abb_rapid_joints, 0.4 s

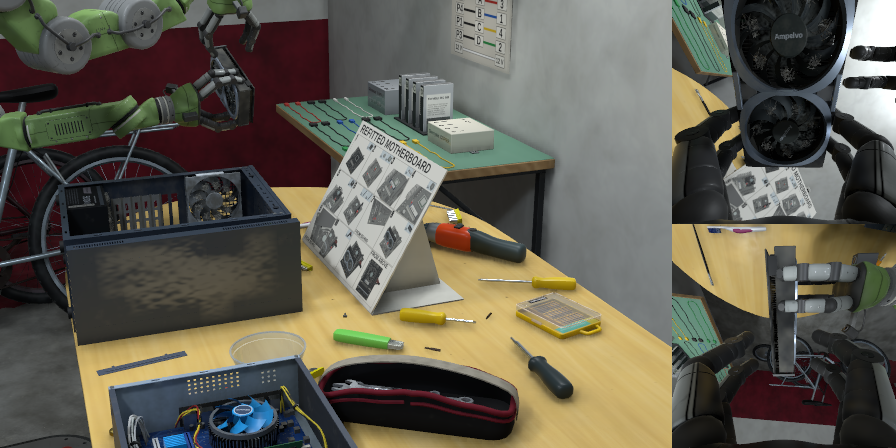R joints -25 41 43 40 143 143 -24, 602 135 423, 5 37 -93, -100 -2 -6, 64, tips 18 -41 147, 18 39 147, -18 40 147, -18 -40 147. L joints -20 -16 12 102 93 25 50, 602 109 310, 100 2 6, -5 -37 93, 89, tips 19 54 148, 18 -51 147, -18 -50 147, -18 54 147. Torso joints 789. Base. Camera -55 -1902 759, 38 86 -34, 91 -41 -2
T_ROB_R: MoveAbsJ [-24.8,41.3,43.3,39.6,143.3,143.1,-24.2], vmax, fine, tool0;
T_ROB_R: g_MoveTo 63.8;
T_ROB_R: Set_thumb [18.4,-40.5,146.9];
T_ROB_R: Set_index [18.4,39.3,147.0];
T_ROB_R: Set_middle [-18.4,39.9,146.8];
T_ROB_R: Set_ring [-18.4,-39.6,146.8];
T_ROB_L: MoveAbsJ [-20.4,-15.9,11.6,101.8,92.6,25.1,50.4], vmax, fine, tool0;
T_ROB_L: g_MoveTo 88.6;
T_ROB_L: Set_thumb [18.6,54.0,147.6];
T_ROB_L: Set_index [18.4,-50.6,146.7];
T_ROB_L: Set_middle [-18.4,-50.5,146.9];
T_ROB_L: Set_ring [-18.4,53.8,146.5];
Set_torso [788.7];
Set_base [0.0,0.0,0.0];

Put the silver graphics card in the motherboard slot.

T_ROB_R: MoveAbsJ [-24.8,42.2,41.9,39.4,144.0,142.0,-23.6], vmax, fine, tool0;
T_ROB_R: g_MoveTo 64.0;
T_ROB_R: Set_thumb [18.4,-40.4,146.9];
T_ROB_R: Set_index [18.4,39.6,147.0];
T_ROB_R: Set_middle [-18.4,40.3,146.8];
T_ROB_R: Set_ring [-18.4,-39.9,146.8];
T_ROB_L: MoveAbsJ [-19.9,-15.5,11.5,101.4,92.7,24.5,50.5], vmax, fine, tool0;
T_ROB_L: g_MoveTo 73.7;
T_ROB_L: Set_thumb [18.5,28.0,146.4];
T_ROB_L: Set_index [18.4,-6.9,138.7];
T_ROB_L: Set_middle [-18.4,-7.9,139.9];
T_ROB_L: Set_ring [-18.4,8.0,138.6];
Set_base [-32.0,-104.2,9.1];
